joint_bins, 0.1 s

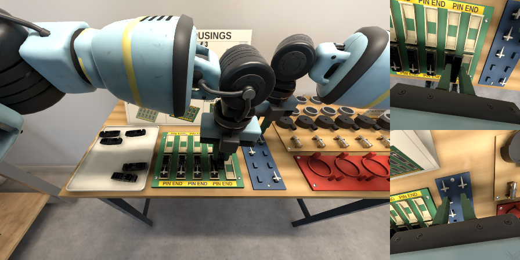R joints 136 41 -93 104 99 -92 62, 521 -191 46, 0 0 -100, 1 -100 0, 25. L joints 142 3 -95 97 -74 84 87, 424 -67 55, 0 0 -100, -9 -100 0, 17. Torso joints 262. Base. Head 0 48. Camera 236 0 355, 67 0 -74, 0 -100 0

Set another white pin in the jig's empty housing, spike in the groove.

127 130 128 125 127 128 123 58 128 124 128 125 128 127 134 29 128 128 128 128 128 128
